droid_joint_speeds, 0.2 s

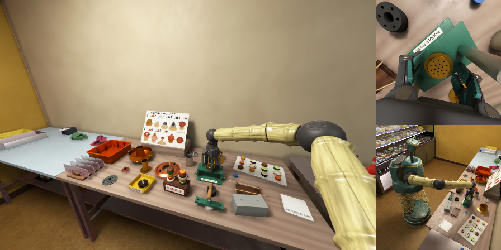R joints 115 33 51 82 -65 -70 -67, 876 -234 894, 0 -1 -100, 97 24 0, 75. Torso joints 560. Base. Camera 144 -8 1452, 94 -8 -32, -8 -100 0

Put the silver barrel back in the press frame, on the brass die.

[0.11, 0.03, 0.11, -0.02, 0.04, -0.18, 0.05, 0.33, 0.001, 0.000, 0.000, 0.00]
